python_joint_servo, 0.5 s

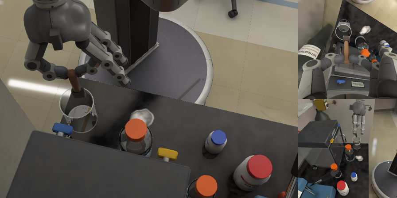R joints 74 -1 -5 115 -2 66 -157, 209 -442 257, 26 -15 -95, 61 79 4, 10, tips 0 -20 158, 30 99 175, 0 13 160, -30 99 175. Torso joints 651. Camera 547 -603 920, -27 31 -91, 72 70 3
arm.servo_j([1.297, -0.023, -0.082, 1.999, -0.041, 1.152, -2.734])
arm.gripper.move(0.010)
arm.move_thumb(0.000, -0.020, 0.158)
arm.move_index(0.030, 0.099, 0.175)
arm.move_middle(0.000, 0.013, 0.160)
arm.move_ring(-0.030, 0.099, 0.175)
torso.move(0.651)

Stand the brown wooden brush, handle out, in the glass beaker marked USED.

arm.servo_j([1.317, -0.008, -0.110, 2.018, 0.028, 1.087, -2.747])
arm.gripper.move(0.000)
arm.move_thumb(0.000, -0.016, 0.155)
arm.move_index(0.030, 0.100, 0.175)
arm.move_middle(0.000, 0.006, 0.156)
arm.move_ring(-0.030, 0.100, 0.175)
